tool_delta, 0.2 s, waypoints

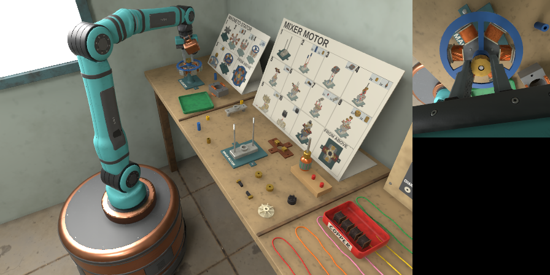R -137 666 1481, 0 100 0, 99 0 13, 27. Camera 802, -4 63 78, 100 7 0

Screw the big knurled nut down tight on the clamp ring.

R500500500500500544511
